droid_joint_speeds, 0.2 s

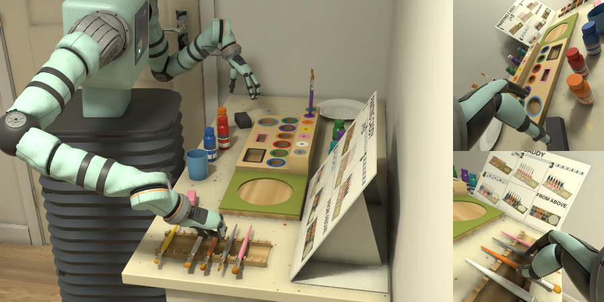R joints -32 63 15 101 110 -42 2, 307 -489 48, 7 44 -90, 99 -16 0, 10, tips 12 23 105, 13 56 106, 6 37 62. L joints 6 29 -7 138 76 -111 33, 351 186 120, 0 0 -100, -77 63 0, 80, tips 12 7 104, 18 -85 105, 3 -85 105. Torso joints 268. Base. Camera 425 -1572 780, -7 90 -44, 100 6 -3

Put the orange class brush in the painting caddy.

[0.10, -0.10, -0.11, -0.10, -0.04, 0.01, -0.11, 0.87, 0.000, 0.000, 0.000, 0.000, 0.000, 0.000, 0.000, 0.000, 0.000, 0.00, 0.00, 0.00, 0.00, 0.00, 0.00, 0.00, 0.02, 0.000, 0.000, 0.000, 0.000, 0.000, 0.000, 0.000, 0.000, 0.000, 0.000, 0.000, 0.000, 0.00]
